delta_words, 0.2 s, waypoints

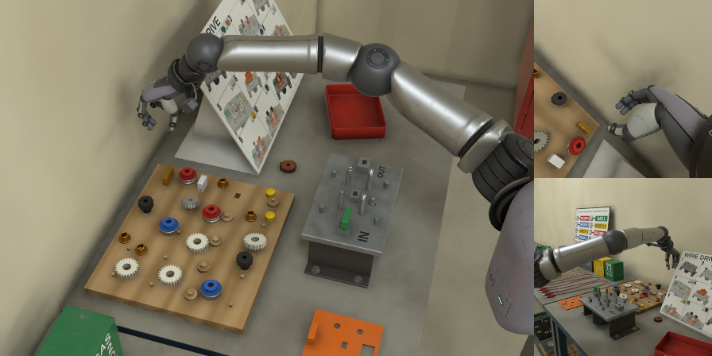R -199 907 1072, 0 100 0, -96 0 29, 26, tips 12 20 105, 20 59 105, 5 58 105, -8 34 56. Base. Camera 1075, 0 70 71, 100 -1 0

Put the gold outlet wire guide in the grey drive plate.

R down 29 open 1t500500500i500500500m500500500r500500500 B500500500
